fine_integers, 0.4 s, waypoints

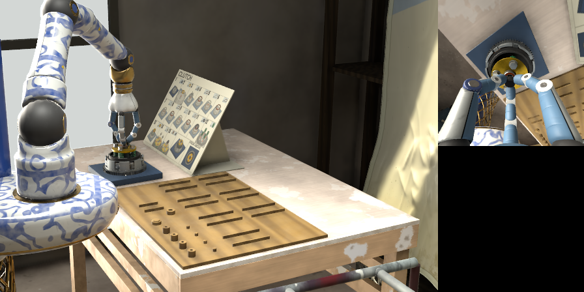R 280 467 122, 0 -1 -100, 72 -69 0, 14, tips 0 -17 146, 12 7 146, -13 7 146. Base. Camera 144 -1590 708, 20 94 -29, 98 -21 1
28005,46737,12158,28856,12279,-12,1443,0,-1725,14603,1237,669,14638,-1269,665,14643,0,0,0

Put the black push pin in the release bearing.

28006,46780,11461,28864,12270,-10,5,0,-1133,14340,522,209,14244,-552,205,14248,-9,2,0
